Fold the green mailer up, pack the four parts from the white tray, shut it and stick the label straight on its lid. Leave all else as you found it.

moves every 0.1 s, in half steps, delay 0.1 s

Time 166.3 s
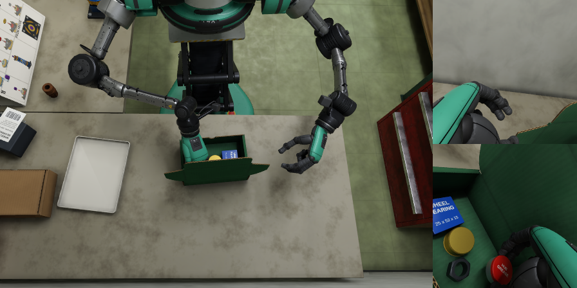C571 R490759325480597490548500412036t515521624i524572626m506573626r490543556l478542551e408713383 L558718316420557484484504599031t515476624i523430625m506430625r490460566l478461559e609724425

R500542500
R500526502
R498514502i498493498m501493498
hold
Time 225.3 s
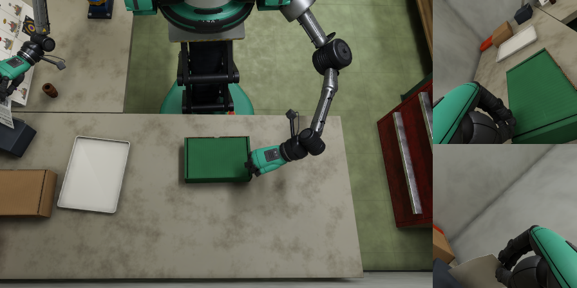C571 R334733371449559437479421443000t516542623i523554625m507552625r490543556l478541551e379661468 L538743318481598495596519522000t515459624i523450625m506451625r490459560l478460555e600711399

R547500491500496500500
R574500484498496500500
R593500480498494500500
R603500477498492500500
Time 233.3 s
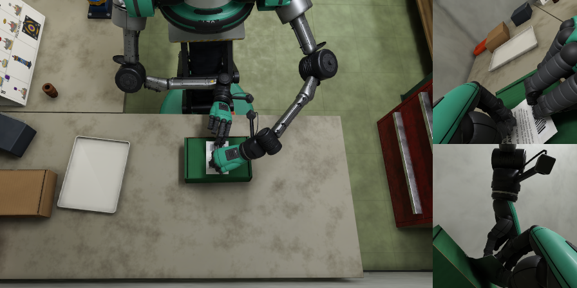C571 R510748339476548416514416448000t515542624i523554625m506552625r490543556l478541551e432740396 L510750322482598495596519521000t516454622i524450625m506453624r490457556l478458551e590716394

L501514530
L501520512
Rt500513495 L500522502t503477487i496514493m498511493r500499499l500500499
Rt500515493i498493497m499491495 L500520500t502484492i497510496m499507496r500499498l500499498
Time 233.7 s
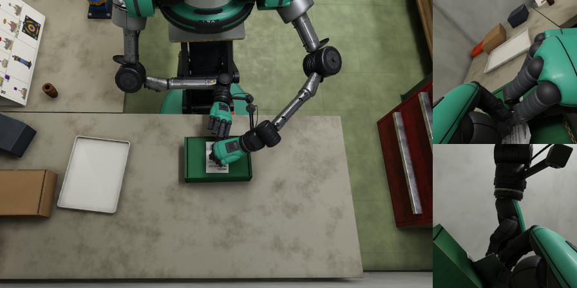C571 R510749339476548416514416448000t515541624i523553625m506552625r490543556l478541551e432740396 L510753328481598496596519522000t516454622i524450625m506453624r490457556l478458551e594717398

Rt501518492m499490495
Rt501519491i498493497m499489494 Lt504473485i497518492m497512492l501500500
Li495518491m499513491r500500501
Lm499513492
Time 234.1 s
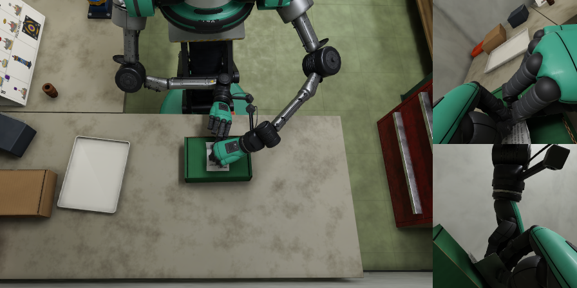C571 R510749339476548416514416448000t515541623i523553625m505552626r490543556l478541551e432740397 L509753327481598495596520521000t516452622i525450626m506453624r490456554l478457550e593717398

Rt501514494i499494497m500492495 L502514502i494516492
Rt500505498i500498499m500497498
Rt500499500i500501500m500501500 L502516502
Rt500499500i500502500m500502500 L502518500i495516492
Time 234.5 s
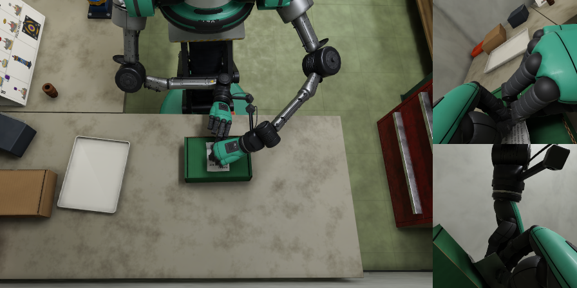C571 R510749339476548416514416448000t515540623i523553624m505552626r490543556l478541551e432740397 L509753328481598495596520521000t515452621i524450625m506453624r490457555l478458550e593717398

Rt499500500i500503501m500502500 L502520500
Rt498501499i500503500m500503500
Rt498497499i500506500m500507500r500499501l500499501 L502520500
R500498502t498495499i501505500m500508500r500500503
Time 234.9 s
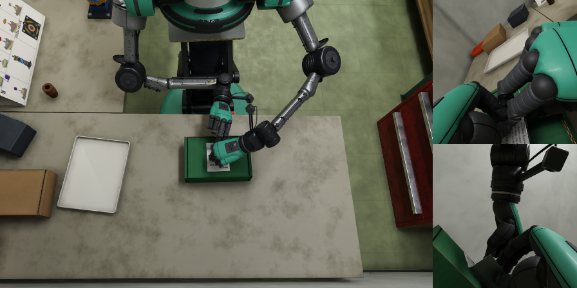C571 R510748339476548416514416448005t516536624i522556625m505555626r490543556l478541551e432740396 L509754328481598495596520521000t515452621i524450625m506453623r490457555l478458550e593718398

R500494502t498495500i501505501m501506500r500499504l501498505
R500490504t498496500r501497505l501499504
R499486508r500498506 Lt503478488i495515493m499511493
R499482512t497502499l500501503 Lt501486493i497510496m499507497r500499498l500499498
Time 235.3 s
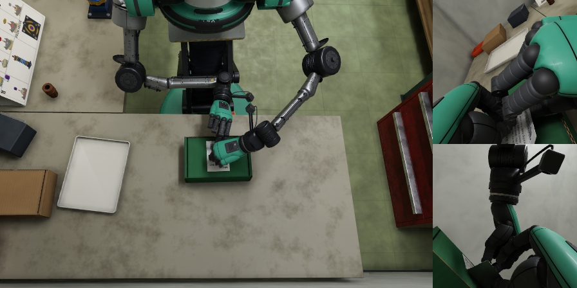C571 R510747340476548416514416448021t517526625i523562625m506562626r490541561l478539555e432740396 L509754328481598495596520521000t515452621i524450625m506453623r490457555l478458550e593718398

R498478516r500500504l500500503 Lt500494497i498505498m499503499
R495474524t495509498r500500502 Lt499503500i499500500m500498501r500499498
R493472529t494512497e492512519 Lt500500499i499502499m501499501r500500501l500501501
R484470536t494515497l501500501e483514524 Lt501486493i497510496m500505497r500501503l501502503
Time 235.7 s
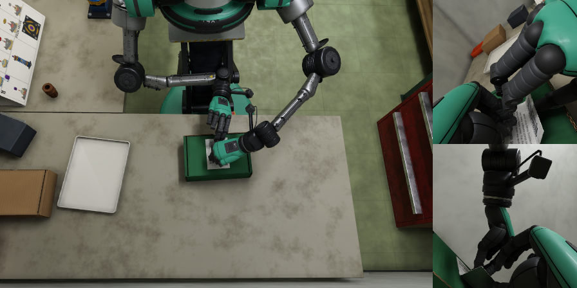C571 R509744343476548416514416448027t518520626i523562625m506562626r490541566l478540558e432740397 L509754328481598495596520521000t516454621i525449626m505453623r490456554l478457549e593718398

R470468537t493518496e468512531 Lt503475486i495516492m499511493
R443470528t493521495e444506534 Lt503475486i494516492
R420474515t492523494 L506526497500498496500t504477488i495517492m500511493
R405484504t498510498 Li499522490r500500499
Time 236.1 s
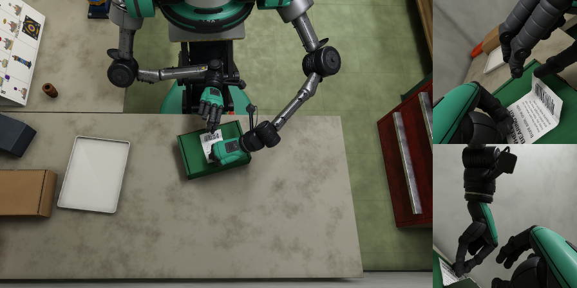C571 R500739349476548415514416448014t513533623i523562625m506562626r490541566l479540559e425742403 L509754328480598495596520521000t517451621i519446626m506454622r490457557l478459551e593718398

R402490491500500502500t503496502l500499501 Lt503476487l500500499
R401492483t504492503e402448515
R406492478 Li495519491
R424494478 Lt502481489i495517493m498509495r499499499l500499499
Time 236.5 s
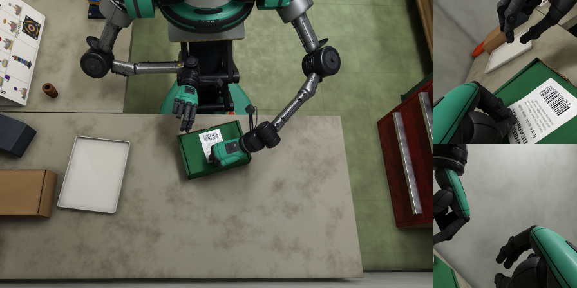C571 R479737347476548415515416448014t514533624i523562625m506562626r490541566l479539560e404735408 L509754327480598495595521522000t517450621i524448626m506454622r490457556l478459551e593718398

R445496484 Lt500489493i497512495m499505497r499499498l500499498
R473498491 Lt498497497i498508497m498501500
R492500495 Lt497505500i499503499m498497502r500499498l500499498
Lt498507502i499500500m500496503r500500501l501500501
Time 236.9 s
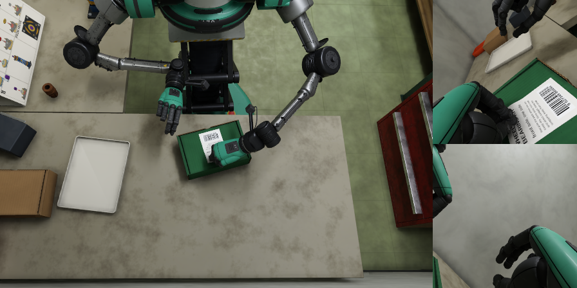C571 R470736345476548416515416448015t515532624i523562625m506562626r490541566l479539560e393726411 L509754327480598495595521522000t516451620i525449626m505455622r490456554l478458549e593718398

R500500498 Lr500501503l501501503
Lt498505501r500502505l501502504
L502518502502496496500i500501500l501502504
L502512502502490496500t498505501r500501503l501501503
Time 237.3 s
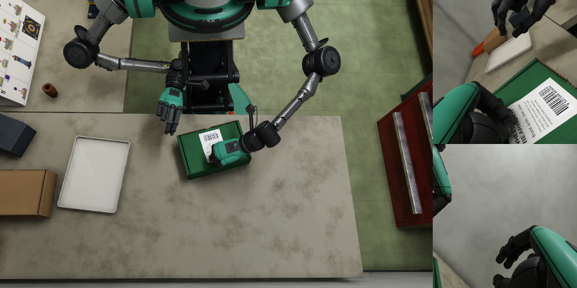C571 R470736345476548416514416448015t515532624i523562625m506562626r490541566l479539560e393726411 L509754327480598495595520522000t516454620i525448626m505454623r490458558l478459552e593718398

L502502504502480498500m499496502
L501488506502470498500
L496480518500472500500r500500501
L488480539500480500500m500496502l500500501
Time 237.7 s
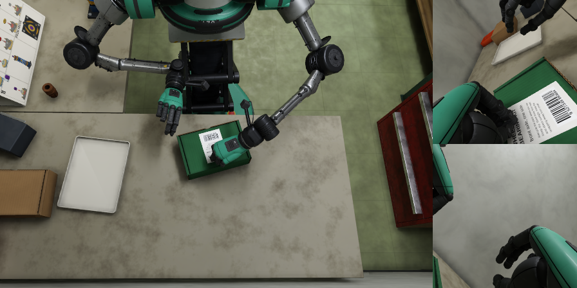C571 R470736345476548416515416448015t515532624i523562625m506562626r490541566l479539560e393726411 L510752328483598493591519538000t516455620i525449626m504453624r490458560l479460554e596717400

L481490560500490500500
L478494572
L478500570
L484506559
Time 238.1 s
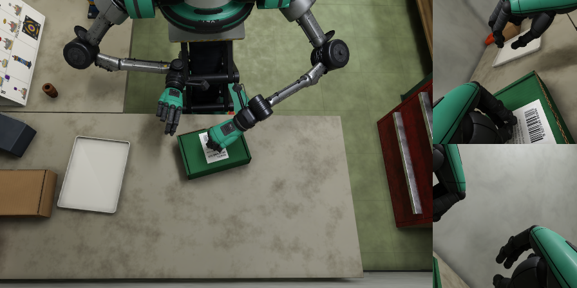C571 R470736345476548416515416448015t515532624i523562625m506562626r490541566l479539560e393726411 L506750341483598491588519544000t515457621i525449626m504450625r490458561l478460555e601717405

L490516537e509502513
L494524517t499496499i498504499m500503499
L498526504t501483493i496510496m499509495
L500522500t501480491i496512495m500511494r500499497l501499498
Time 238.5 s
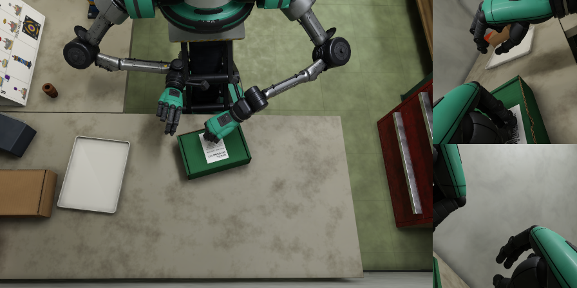C571 R470736345476548416515416448015t515532624i523562625m506562626r490541566l479539560e393726411 L504754348483598491588519544000t514457621i524450626m504451625r490458561l478460555e603718408

L502516500t501489495i498506497m501505497
Lt500501500i499501500m502499501
L504514500t499506502i500498501m502497503r500499497l500499498
Lm501498502r500500499l500500499
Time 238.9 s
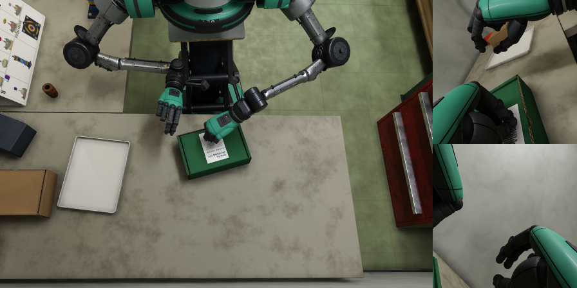C571 R470736345476548416515416448015t515532624i523562625m506562626r490541566l479539560e393726411 L504754348482598490588520543000t515454620i525451625m504453623r490457558l479459553e603719409

Lr500501501l500501501
Lt498504501
Lt498504500m500497502r500501502l501501502
L502516500r500500502
L500518500504498498500
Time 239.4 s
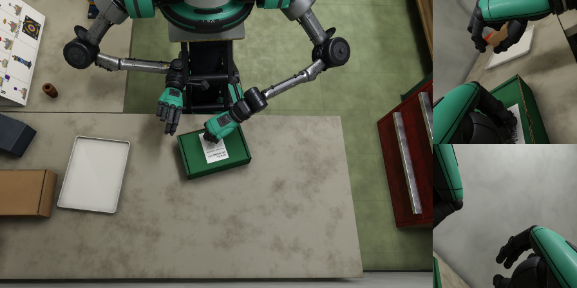C571 R470736345476548416514416448015t515532624i523562625m506562626r490541566l479539560e393726411 L504754348483598490588520543000t515456620i525450626m504453623r490458559l479460554e603719409

L500518500t499503501r500500501l500500501
Lt499503501
L502512500t499503501m499496503
L502498500
L502486496
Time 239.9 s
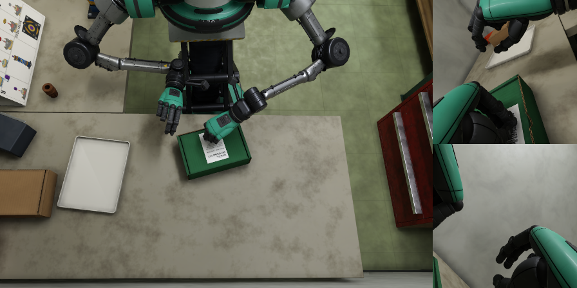C571 R470736345476548416515416448015t515532624i523562625m506562626r490541566l479539560e393726411 L503754348483598491588520544000t515457620i525450626m504454623r490458560l478460555e603719408

L503476488500500500500
L507476477
L512488461t501489496i498506498m500505497
L512504459t503477489i496512494m500512492r500500499l500500499
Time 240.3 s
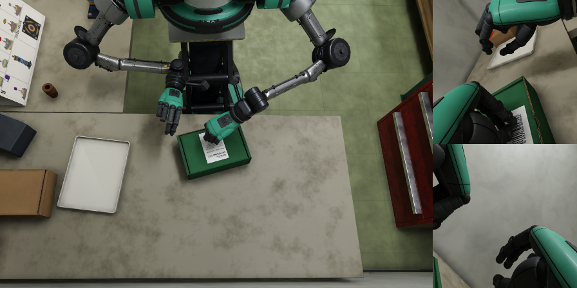C571 R470736345476548416514416448015t515532624i523562625m506562626r490541566l479539560e393726411 L504751345483598491588519544000t514459621i525450626m504450626r490458560l478460555e602718407

L509518471t504472486i495514493m500514491r500500498l500499498
L505526489t503481492i496509496m499510494r500499497
L500526498t501490495i497504498m496505497l501499498
L500518500t500499498i500502499m496501499r500499497l500499498
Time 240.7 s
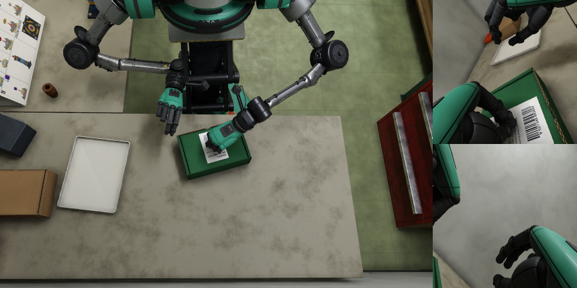C571 R470736345476548416515416448015t515532624i523562625m506562626r490541566l479539560e393726411 L506754339483598492588519544000t516454620i523451625m508451625r490458558l478459553e601718405

Lt499505500i500498500m496497502l500499498
L504510498t500506501i500498501r499500499l500500499
L504498496i501498501r500501502l501501501
L505486492r500501503l501501503
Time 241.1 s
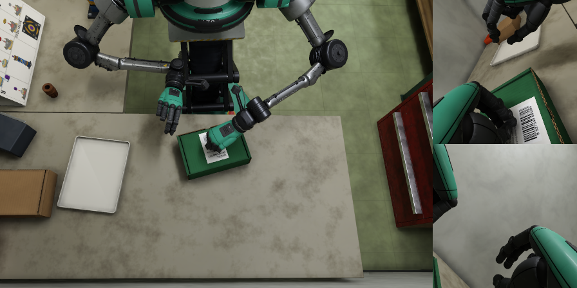C571 R470736345476548416514416448015t515532624i523562625m506562626r490541566l479539560e393726411 L506754339483598491588520544000t515457619i524450625m504451624r490457556l478458551e601719406

L506476483t500497499i499504499m500501500r500501503l501501503
L509478473t502483493i497509496m500509495
L512490461t504472486i495514493m499514491r499500500l500500499
L512502461t500510503i500497501m501496502r500501507l500502506
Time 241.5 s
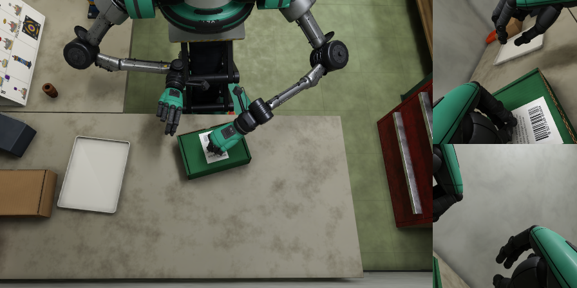C571 R470736345476548416515416448015t515532624i523562625m506562626r490541566l479539560e393726411 L507751336483598491588519544000t515457620i524452625m504452624r490459559l479459554e600717404

L507516475t500511504
L503524490t498510503i503498501
L502524498i501499500
L502516500i501500500
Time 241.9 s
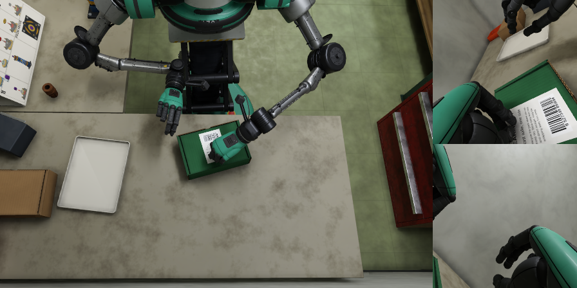C571 R470736345476548416515416448015t515532624i523562625m506562626r490541566l479539560e393726411 L509753330483598492588519544000t515463622i524448626m505449626r490460566l478462559e598718402

L502518500t500503501m501500500
Li500499500
Lt500503502
Lt500499500i498504499m500504498r500500499l500499499
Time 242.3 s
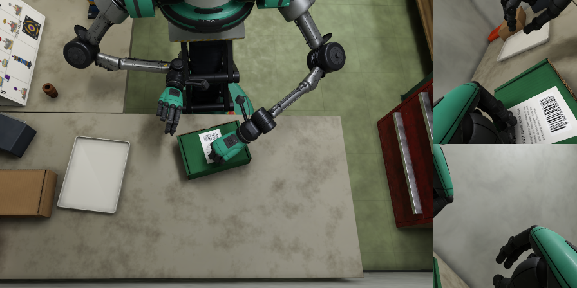C571 R470736345476548416515416448015t515532624i523562625m506562626r490541566l479539560e393726411 L509753330483598491588520544000t516463622i525450626m505448626r490460566l479461560e598718402

Rt500494500i500506500m500505500 Lt501486495i497508496m499510494r500500497l501499498
Rt500489500i500511500m500511500 L500522502t503475488i496513493m499515490l501500497
Rt500488500i500512500m500512500 L500522500t503476488i496514492m499512492r500500497l501499497
Lt504478490m500510494r500500497
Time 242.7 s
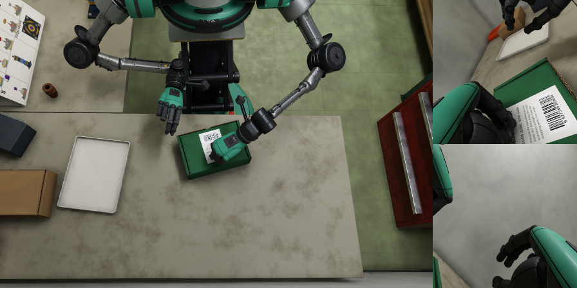C571 R470736345476548416515416448025t515527624i523567625m506567626r490541566l479539560e393726411 L509754330483598491588520544000t515459620i522453624m505454622r490460564l479461558e598718402

L504514500r500500497l501500498
L502502500t504478490r500500497l500500498
L502490500m499510494r500500497l500500498
L502480500i496514493l500500498e507486495
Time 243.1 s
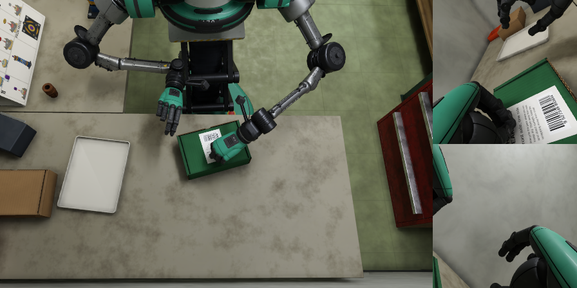C571 R470736345476548416515416448041t515519624i523575625m506575626r490541566l479539560e393726411 L509754330483598491588519544000t515456620i523452624m505455622r490460561l479460555e598718402

L509468507r500499497l500499498
L513472513t503479489l500499498
L509484509t502485493i496511495m499508495r500499497l500499498
L504496502t501493497i497506497m499503498l500499498
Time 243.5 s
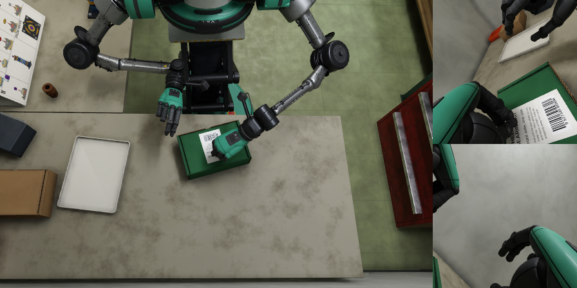C571 R470736345476548416514416448041t515519624i523575625m506575626r490541566l479539560e393726411 L511749331483598491588519544000t516455620i525453624m506455622r490459557l479459552e600715402

Lt499501501i497501500m499499501r500499497l500499498
L500500500t498506502i498499501m500496502
L511494509t498510502i500495501m501492503r500500501l500501501
L524488519t498517502i502485502m500481503r500501506l501501503
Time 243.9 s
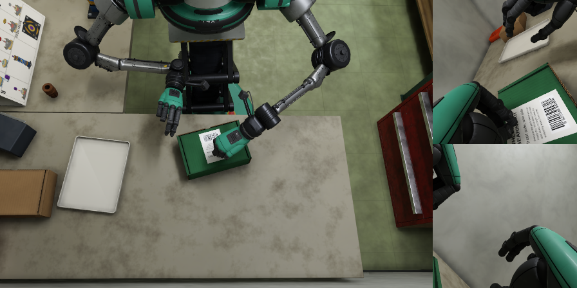C571 R470736345476548416515416448041t515519624i523575625m506575626r490541566l479539560e393726411 L511748332483598491588519544000t516458621i524450625m505454623r490458554l478458550e601715403

L544476535t499522502i502477501m500477503r500502510l501502507
L563466549i501478501m500478500
L576460559i500485498l500501503
L580458561i498492498m501494499r500500502l500500502
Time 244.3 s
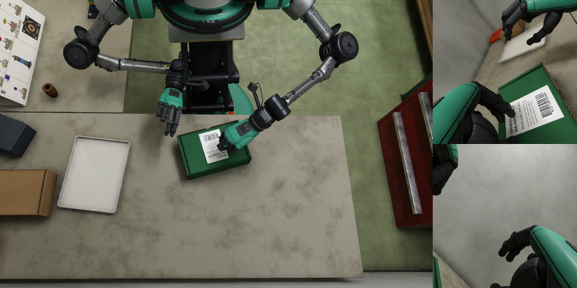C571 R470736345476548416515416448041t515519624i523575625m506575626r490541566l479539560e393726411 L520744338483598491588519544032t514479624i526432628m505430627r491460563l479460556e609712410

L578460561t501501501i498497499r499500502l500500502
L572462558m501500500
L557470546l500500502
L541478531t500499500
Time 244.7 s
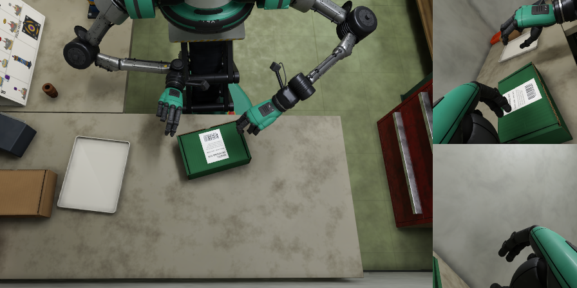C571 R470736345476548416515416448041t515519624i523575625m506575626r490541566l479539560e393726411 L536735351483598491588519544042t515482625i524425626m506425626r490460566l479460558e621701426

L523488515
L508496505
hold
hold
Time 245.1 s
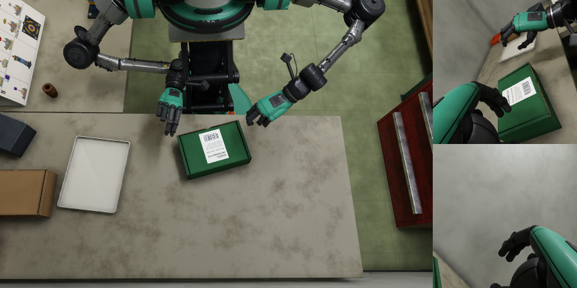C571 R470736345476548416515416448041t515519624i523575625m506575626r490541566l479539560e393726411 L542732355483598491588519544041t515481625i524425626m507425626r490460566l478460559e624696433

hold
hold
hold
hold
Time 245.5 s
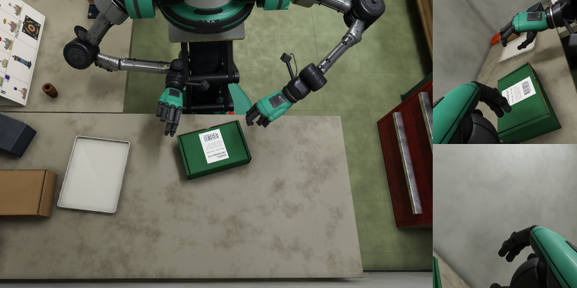C571 R470736345476548416515416448041t515519624i523575625m506575626r490541566l479539560e393726411 L542732355483598491588519544041t515481625i524425626m507425626r490460566l478460559e624696433

hold
hold
hold
hold
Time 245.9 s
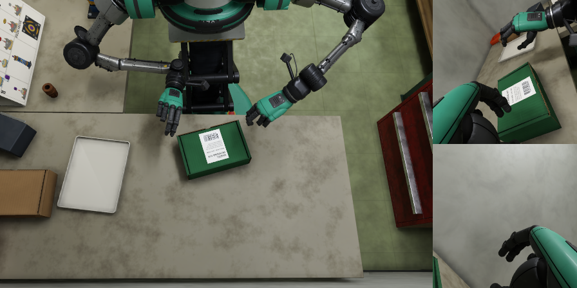C571 R470736345476548416515416448041t515519624i523575625m506575626r490541566l479539560e393726411 L542732355483598491588519544041t515481625i524425626m507425626r490460566l478460559e624696433

done
